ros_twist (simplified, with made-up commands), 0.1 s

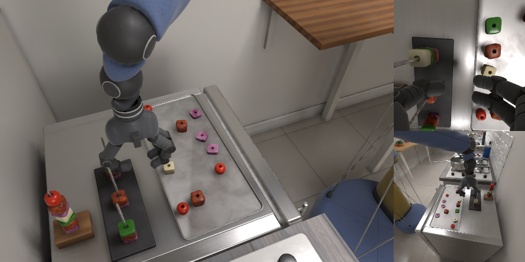R 967 -112 930, 1 0 -100, -100 -4 -1, 42, tips 0 -33 159, 15 31 160, -15 32 160. Camera 971 361 1548, -20 -64 -74, -95 31 -1

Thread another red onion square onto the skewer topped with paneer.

twist: {linear: {x: -0.229, y: -0.046, z: -0.016}, angular: {x: -0.05, y: 0.00, z: -0.48}}
gripper: {position: 0.042}
thumb: {thumb_x: 0.000, thumb_y: 0.000, thumb_z: 0.000}
index: {index_x: 0.000, index_y: 0.000, index_z: 0.000}
middle: {middle_x: 0.000, middle_y: 0.000, middle_z: 0.000}
